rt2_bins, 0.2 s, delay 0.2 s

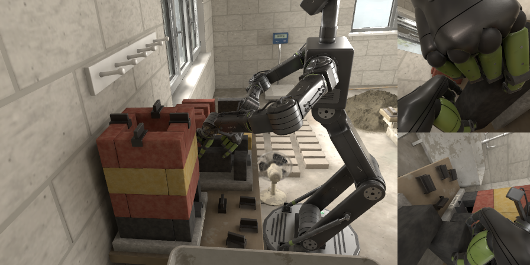R 395 296 179, 58 11 -81, -17 99 1, 32, tips 15 14 125, 16 77 125, 7 45 63, -10 43 56, -22 42 51. L 497 312 178, 45 8 -89, -17 99 0, 32, tips 16 -14 125, 15 -77 125, 7 -45 62, -10 -43 56, -22 -42 51. Base. Camera 119 1354 813, 31 -84 -44, -95 -31 -7

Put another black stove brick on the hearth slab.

0 128 128 122 128 128 128 209 128 128 128 128 128 128 128 128 128 128 128 128 128 128 128 128 128 121 128 128 128 209 128 128 128 128 128 128 128 128 128 128 128 128 128 128 128 128 128 128
